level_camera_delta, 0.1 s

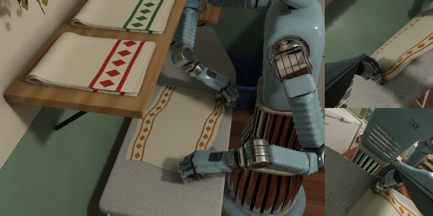R 195 937 1019, -2 100 1, 95 2 -32, 16, tips 16 74 126, 24 104 126, 6 109 127, -11 107 122, -28 108 106. L 75 938 662, -3 100 1, 95 4 -30, 16, tips 16 -75 125, 25 -106 126, 6 -108 126, -11 -106 123, -28 -108 106. Camera 1832, -3 69 72, 100 4 0

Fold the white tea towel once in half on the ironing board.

R496503502501500500493t501504499i500497500m500497500r500497500l500497500 L499503500500500499495t500497500i499504501m500501500r500503500l500502500
